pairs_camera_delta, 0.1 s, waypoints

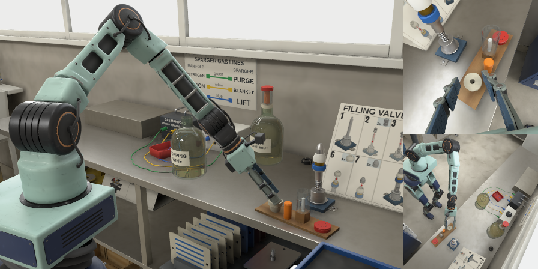R 209 172 1249, 64 74 21, -6 31 -95, 52. Camera 1445, -4 -95 -31

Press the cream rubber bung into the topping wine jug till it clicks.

position x=+3 y=+7 z=+2 rotation rx=+0.1 ry=+0.0 rz=-0.1
